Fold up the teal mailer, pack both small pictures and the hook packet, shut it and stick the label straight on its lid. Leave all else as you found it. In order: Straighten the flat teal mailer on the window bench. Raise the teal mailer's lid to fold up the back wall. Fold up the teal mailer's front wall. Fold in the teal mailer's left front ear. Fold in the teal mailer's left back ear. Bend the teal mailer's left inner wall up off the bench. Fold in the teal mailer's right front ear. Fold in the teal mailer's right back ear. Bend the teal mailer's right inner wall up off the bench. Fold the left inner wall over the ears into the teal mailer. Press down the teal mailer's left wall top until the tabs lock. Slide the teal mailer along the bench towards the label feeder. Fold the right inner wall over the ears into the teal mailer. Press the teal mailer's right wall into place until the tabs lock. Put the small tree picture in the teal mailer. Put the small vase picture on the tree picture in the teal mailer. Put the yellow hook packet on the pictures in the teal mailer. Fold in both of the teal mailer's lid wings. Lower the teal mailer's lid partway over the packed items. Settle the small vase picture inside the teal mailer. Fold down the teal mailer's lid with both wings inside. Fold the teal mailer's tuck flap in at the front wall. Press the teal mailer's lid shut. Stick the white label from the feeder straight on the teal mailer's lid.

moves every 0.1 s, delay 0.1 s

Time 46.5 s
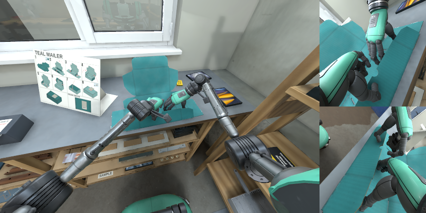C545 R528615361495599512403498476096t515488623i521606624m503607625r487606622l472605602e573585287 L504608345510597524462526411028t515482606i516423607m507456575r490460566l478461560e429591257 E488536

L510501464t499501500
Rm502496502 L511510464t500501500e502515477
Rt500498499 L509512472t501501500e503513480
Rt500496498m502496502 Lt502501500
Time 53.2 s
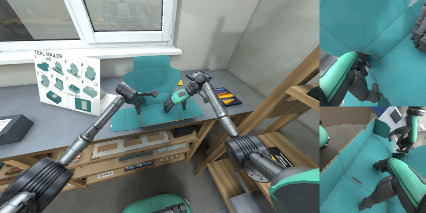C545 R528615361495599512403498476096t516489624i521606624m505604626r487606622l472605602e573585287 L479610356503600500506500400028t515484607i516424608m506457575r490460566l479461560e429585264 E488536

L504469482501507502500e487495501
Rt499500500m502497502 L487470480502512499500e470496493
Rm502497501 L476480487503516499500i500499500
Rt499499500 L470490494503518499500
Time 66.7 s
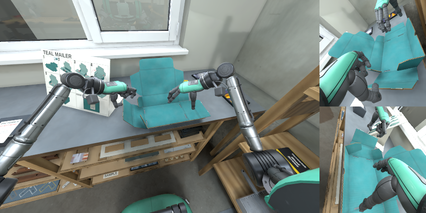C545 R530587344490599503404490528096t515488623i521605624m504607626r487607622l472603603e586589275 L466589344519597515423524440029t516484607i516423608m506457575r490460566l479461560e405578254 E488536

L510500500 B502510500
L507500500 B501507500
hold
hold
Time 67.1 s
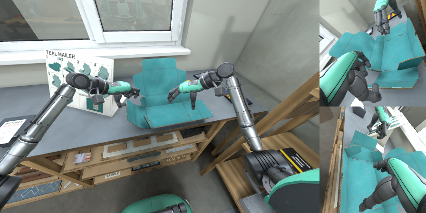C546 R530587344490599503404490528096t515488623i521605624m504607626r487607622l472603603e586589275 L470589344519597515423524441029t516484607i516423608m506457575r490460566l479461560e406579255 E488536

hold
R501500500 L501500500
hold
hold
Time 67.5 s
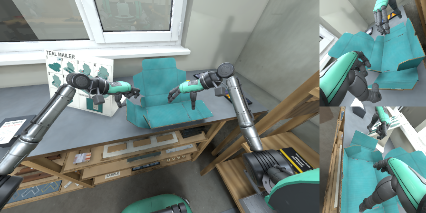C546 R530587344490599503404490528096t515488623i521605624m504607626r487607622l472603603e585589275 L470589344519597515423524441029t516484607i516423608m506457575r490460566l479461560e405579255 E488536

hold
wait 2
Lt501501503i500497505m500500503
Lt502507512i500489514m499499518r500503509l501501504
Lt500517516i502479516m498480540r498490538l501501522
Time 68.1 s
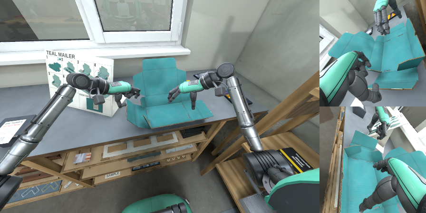C546 R530587344490599503404490528096t515488623i521605624m504607626r487607622l472603603e585589275 L470589344519597515423524441031t516485609i516420611m506457577r490460567l479461560e406579255 E488536

Lt498525512i503478510m498446545r496464553l498480544
Lt500520505i505488503m499446530r497436542l491446541
Lt500511500i504496500l492441521
Lt499504499i502497499m500481500r501468501l495456498
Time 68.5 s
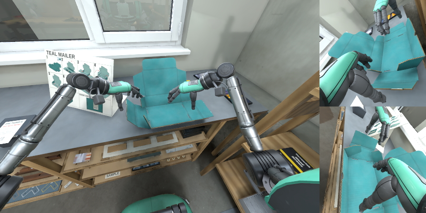C546 R530587344490599503404490528096t515488623i521605624m504607626r487607622l472603603e585589275 L470589344519597515423524441093t516510624i520397625m504406626r486414623l474427609e406579255 E488536

Lr501487498l501483494
Ll501492496
hold
Rm500498500
Ri499501500m500481498r500492502l500499500
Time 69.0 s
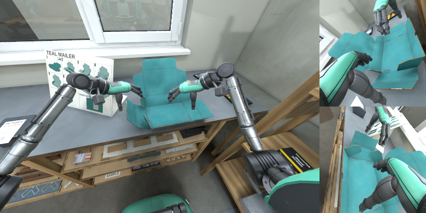C546 R530587344490599503404490528096t515488623i521605624m504607626r487607622l472603603e585589275 L470589344519597515423524441096t515512623i521394624m504394625r488393622l472396603e406579255 E488536

Ri496501499m500452484r500463496l502477506
Ri495500500m501443459r501439471l505448495
Rm502461454r502446446l507440467
Ri498502499m502485467r501473451l504463454
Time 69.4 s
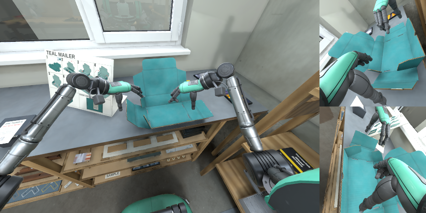C546 R530587344490599503404490528079t515488623i517604625m504558608r489567616l475575609e585589275 L470589344519597515423524441096t515512623i521394624m504394625r488393622l472396602e406579255 E488536

Rm501497487r501494477l502489465
Rm500499496l500501484
Rr501500498
Rm500500499r500500498l500501497
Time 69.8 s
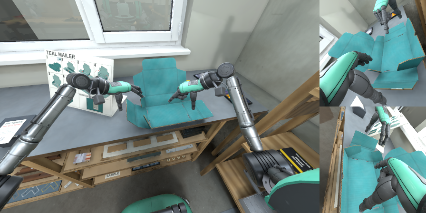C546 R530587344490599503404490528072t515488623i515606624m506543575r490539570l479538563e585589275 L470589344519597515423524441096t515512623i521394624m504394625r488393622l472396602e406579255 E488536

Rr500500498
Rr500500498
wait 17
R507501498500502501500t500502501i500493502 L507497499501504500500t500494501i500505501m500502500r500502500l500501501
R514503495501504501500t500507502i500487502 L514495498502509500500t500488501i500512501m500507500r500507500l500505503
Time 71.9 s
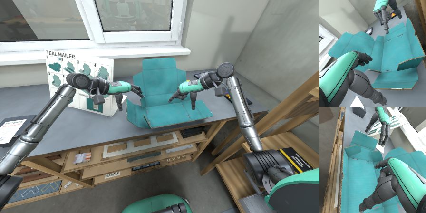C546 R530587344490599503404490528072t515488623i515606624m506543574r490540566l479539560e585589275 L470589344519597515423524441096t515512623i521394624m504394625r488393622l472396602e406579255 E488536

R519504494501505502500t500511501i500484498 L519493498502512500500t500485501i500515501m500512500r500512500l500508504
R519504494501505502500t500513501i500488495 L520493498502512500500t500494500i500507500m500512500r500512500l500508504
R518504495500505502500t500510498i500490487 L520494498502511500500t500495500i500505500m500505500r500505500l500508503
R517503495500504501500t500509493i501490485 L521494499502511501500t500490500i500506500m500501500r500505500
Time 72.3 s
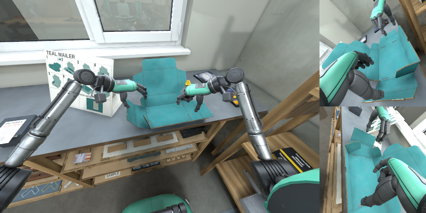C546 R537589342488599505407487534050t515501625i515587621m506543574r490540566l479539560e589591269 L477587343521597514415526455076t515499624i521408625m504406625r488406622l472404607e409578259 E488536

R518503495501504501500t500511486i500496492 L524496501501510504500t500497500i500502500m500502500r500502500l500499500
R518504494501505502500t500511484i500497494 L528498502501509506500m500504500r500503500l500500501
R518504494501505502500t500505491 L530500504500507508500m500504500
R518504494500505502500i500500499 L531502506499505510500
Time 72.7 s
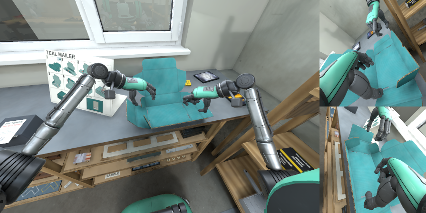C546 R544591339485599507410484540032t516514610i516578609m506543574r490540566l479539560e592592263 L488586344518598513408521467069t515495624i521411625m504409625r488409622l472407608e414575265 E488536

R518504494500504501500t500503500i501497499m500500499r500501499l500500499 L530504507499503511500
R518504495500504501500t500502498i500499500m500501500r500501500l501500500 L529508507499503511500
R517504495501505501500t500503499i500498499m500500499r500500499 L525515506499502509500
R516505494501505502500t500500498i499501500m500500501r500500501 L520522505499502507500
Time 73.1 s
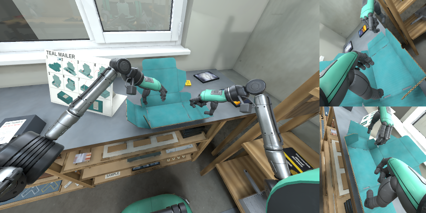C546 R552592337484598509413482545029t516517608i516576607m506544574r490540566l479539559e593593256 L499588347503599511404506472070t515495624i521411625m504410625r488410622l473410609e424570274 E488536

R515508495501505502500i500501500e496506484 L512528503500501504500
R512511497500506501500 L505531501
R507515499500506500500 L500533500
R503517500500506500500r500500499 L499533500
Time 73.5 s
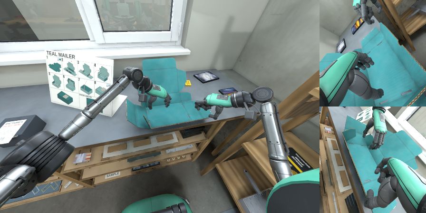C545 R557596336482598511417479552029t516517607i516577607m506544575r490540567l479539560e592596250 L503600348498599510404501473070t515495624i521411625m504410625r488410622l473410609e430571276 E488536

R500518501500505500500 L499533500
R498517501500504500500 L499531500
R498511501 L500519499
R499504500500501500500 L500507499
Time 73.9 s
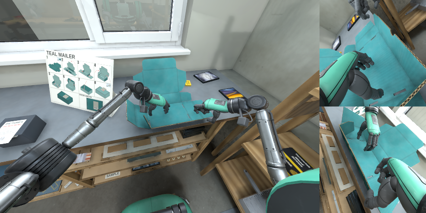C545 R557603337483598512421479557029t516517607i516577607m506544575r490540566l479539560e590598245 L503613348498599510404501473070t515495624i521411625m504410625r488410622l473410609e431576273 E488536

hold
hold
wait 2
L500504500
L500509500
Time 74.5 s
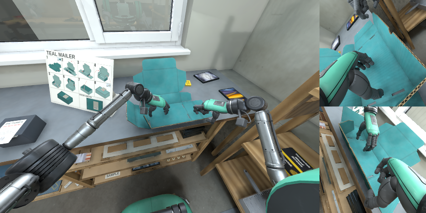C545 R557603337483598512421479558029t516517607i516577607m506544575r490540566l479539560e590598244 L503614348498599511404501473070t515495624i521411625m504410625r488410622l473410609e431576272 E488536

L500512499
R501501501 L500511499
R503510507 L500510499
R503518515
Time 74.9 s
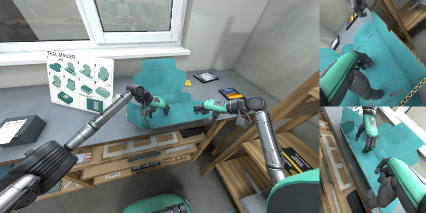C545 R557604337483598512421479558029t516517607i516577607m506544575r490540566l479539560e590598245 L503616348498599511404501473071t514497624i520411625m504410625r488410622l473410609e431577272 E488536

R497515527 Lt501499501
R487506536 Li501500501
R475501534 Lt502498501
R465500525 L498510500
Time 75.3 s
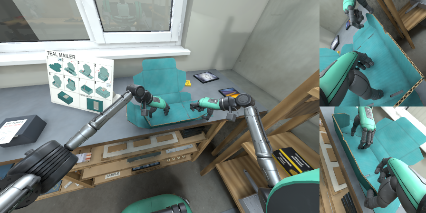C545 R555609348483598512421479558029t516517607i516577607m506544575r490540566l479539560e589597252 L504616348498599511404501473071t514497624i520412625m504410625r488410622l473410609e432577272 E488536

R458500512e482505514 Lt502497500i502498500
R456499502e481507506 L498510500499500501500t501498500i501499500
R457500490t502501500e484509495 Lt501494500i500502500m500502500
R460497484500501500500t508503499m500499498e487508491 Lt501490500i500503500m500503500
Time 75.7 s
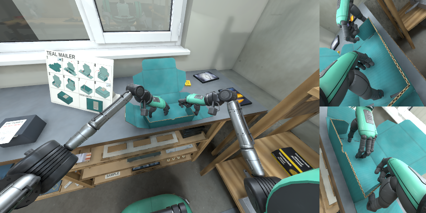C545 R539608352484598512421480557033t509513608i516577607m506545576r490540566l479539560e583598259 L503616348498599511404501473069t515497624i520414625m504410625r488410622l473410609e431577272 E488536

R483483495499505499500t506503499 Lt501492500i501500500m500502500
R509468512497508498500t504501499 Lt501494500i501500500
R532473525494511500500 Lt501497500i501500500m500499500
R544489530492513502500t500499500
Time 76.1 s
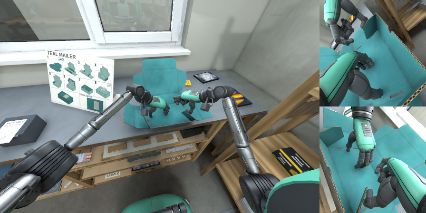C545 R535600352486598511425482564029t518517606i516577607m506544575r490540566l479539560e581598262 L503616348498599511404501473067t514495624i521413625m504413625r488410622l472410609e432577273 E488536

R549499530491514503500t498499500 Lt501498501i500499501
R549502530491513503500 Lm500499500
R543503534491512503500
R534503540492511503500 Lt501498500i501498500
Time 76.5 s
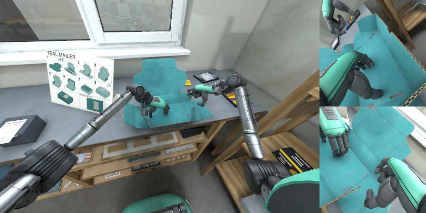C545 R555599364483598501439488578029t516517607i516577607m506544575r490540566l479539560e584593270 L503616348498599511404501473068t514496624i520414626m504412625r488410622l472410609e432577272 E488536

R517503548494509502500 Lt501499500
R502504554495507500500
R491507557495507498500
R488512553495506497500
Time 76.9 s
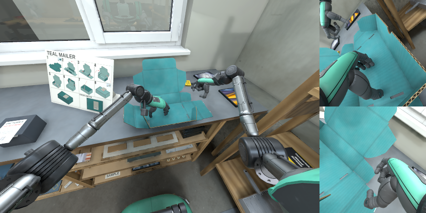C545 R560600383479598493449495586029t516517607i516577607m506544575r490540566l479539560e582583285 L503616348498599511404501473068t514496624i520414625m504411625r488410622l472410609e432577272 E488536

R490519533497504497500
R494522513
R497517502
hold
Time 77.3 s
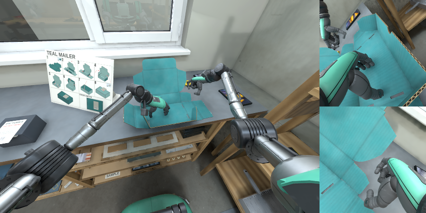C545 R557607394481598490453500588029t516517607i516577607m506544575r490540566l479539560e575573296 L504616348498599511404501473068t515496624i521414625m504411625r488410622l472410609e432577272 E488536

R499502501
hold
hold
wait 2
R500501502
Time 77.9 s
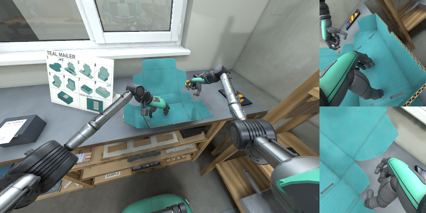C545 R557608394481598491453499588029t516517607i516577607m506544575r490540566l479539560e575574296 L503616348498599511404501473068t515496624i521414625m504411625r488410622l472410609e432577272 E488536

hold
hold
hold
R499512500
R498520497
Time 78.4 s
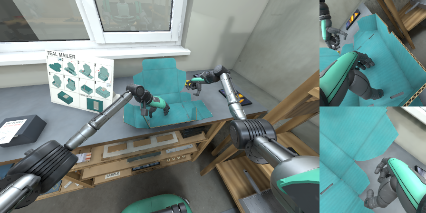C545 R557608394481598491453499588029t516517607i516577607m506544575r490540566l479539560e575574296 L503616348498599511404501473068t515496624i521414625m504411625r488410622l472410609e432577272 E488536

R497517484499502500500
R496504471500503500500
R494496463500503499500e509533466
R491492463501501497500
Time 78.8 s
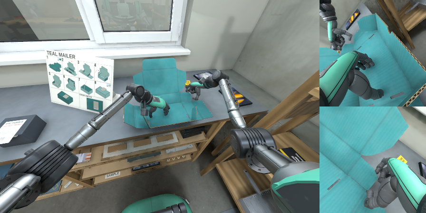C545 R556613388482598491455500589029t516517607i516577607m506544575r490540566l479539560e577581289 L504616348498599511404501473068t515496624i521414625m504411625r488410622l472410609e432577272 E488536

R481495466501500495500m500499500
R470499469501499493500
R461502476501498492500i501497499m500500502
R455505482501498492500i501496499
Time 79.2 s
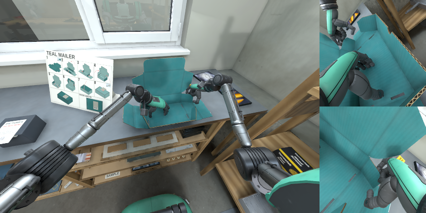C545 R551608375488599497458498591030t516517607i516580608m507543571r490540566l479539560e579590278 L503616348499599511404502473068t515498624i520417625m504411625r488410622l472410609e431577273 E488536

R456503489502498492500m500501503
R461500490502498493500m500500501
R482487483502496496500
R506472478501494499500t501498500m500500499
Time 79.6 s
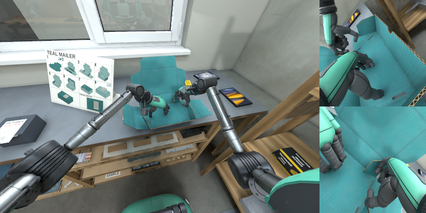C545 R535608368499600499457500590027t516518606i516576607m506543575r490540566l479539560e575594275 L504616348498599511404501473068t516497624i520416625m504411625r488410622l472410609e432577272 E488536

R524472484501489501500t500499500
R529481497502484503500i500501501
R530490508503481503500
R529494513503481504500
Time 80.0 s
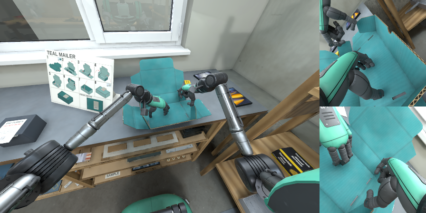C545 R541599362498600502444497583029t516516607i517576607m506543574r490540566l479539560e581592274 L503616348498599511404501473068t516497624i520416625m504411625r488410622l472410609e432577272 E488536

R528497514503481504500
R528498514503482504500
R529499514503482503500
R529502513503482503500
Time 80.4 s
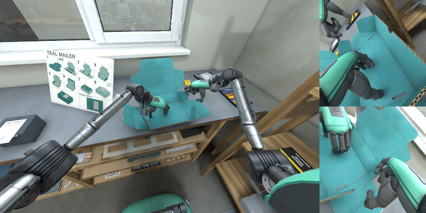C545 R552596367492600506425490565029t516516607i516577608m506543574r490540566l479539560e586587277 L503616348498599511404501473068t516497624i520416625m504411625r488410622l472410609e432577272 E488536

R532509511502481502500
R534516508500481500500
R535521507499481498500
R533526506499481498500
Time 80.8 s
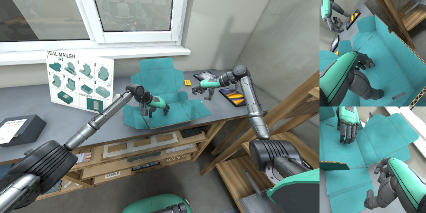C545 R565599371488599506410487543029t516516607i516577608m506543574r490540566l479539560e589581283 L503616348498599511404501473068t516497624i520416625m504411625r488410622l472410609e432577272 E488536

R526535503500481498500
R517541500500483499500
R508530499500489499500
R503513501
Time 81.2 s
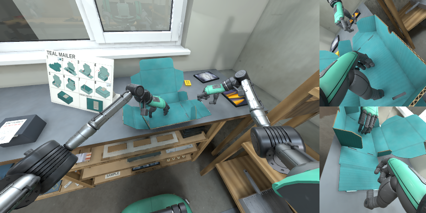C545 R575612372489599502402489518029t516516607i516577608m506543574r490540566l479539560e589573290 L503616348498599511404501473068t516497624i520416625m504411625r488410622l472410609e432577272 E488536

hold
R500501501
R499501501
R497503503500499500500 L500511499
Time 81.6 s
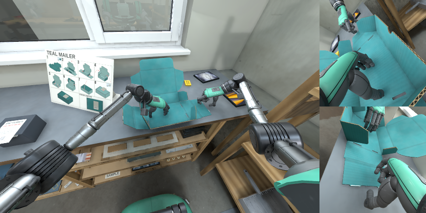C545 R576615372490599502402489514029t516516607i516577608m506543574r490540566l479539560e588572291 L503616348498599511404501473068t516497624i520416625m504411625r488410622l472410609e432577272 E488536

R495506505500498500500
R493507506500498500500 L500512500
R494506505499498500500 L500513500
R496506503
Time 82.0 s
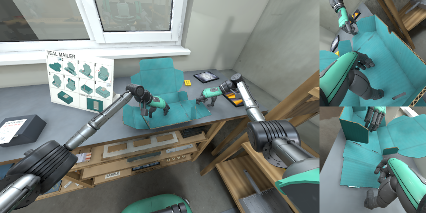C545 R574617373489599502401489512029t516516607i516577608m506543574r490540566l479539560e586571293 L503616348498599511404501473068t516497624i520417625m504411625r488410622l472410609e432577272 E488536

R498506502
R499507501
R500506501
hold
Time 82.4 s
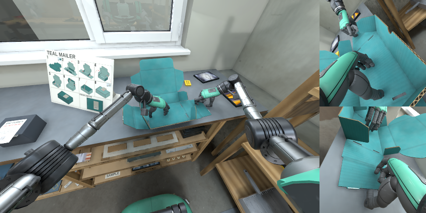C545 R573619374490599501401490511029t516516607i516577608m506543574r490540566l479539560e585570294 L504616348499599511404502473068t516498624i520417625m504411625r488410622l472410609e432577272 E488536

R500504502500500500500
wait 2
R498504500
R495503499
R493502499
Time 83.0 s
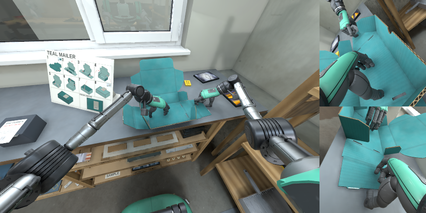C545 R573619374490600502401490511029t516516607i516577608m506543574r490540566l479539560e585570294 L504616348498599511404502473068t515498624i520417625m504411625r488410622l472410609e432577273 E488536

R493502500
R495502500t501501500
R496502500
R496498500500500502500t502503499
